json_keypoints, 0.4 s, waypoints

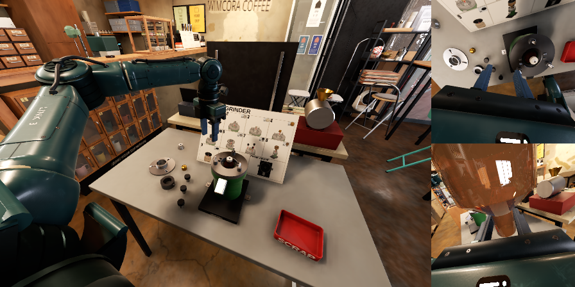R 553 -301 275, 41 91 1, 91 -41 0, 42. L 502 283 249, 0 1 -100, -35 -94 -1, 46. Base. Head 29 35. Camera 107 42 531, 72 39 -57, 48 -88 0
{"right": {"points": [503.6, -410.7, 274.1, 524.6, -288.6, 275.5, 580.9, -313.9, 275.4]}, "left": {"points": [502.0, 282.1, 368.6, 490.4, 252.3, 248.3, 513.7, 314.5, 249.0]}, "base": [0.0, 0.0, 0.000], "head": [0.501, 0.606]}

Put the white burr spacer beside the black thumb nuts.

{"right": {"points": [503.5, -410.7, 274.7, 529.0, -290.6, 276.2, 576.2, -311.8, 276.2]}, "left": {"points": [495.9, 205.1, 362.6, 471.9, 182.8, 242.4, 520.3, 228.2, 242.7]}, "head": [0.499, 0.605]}
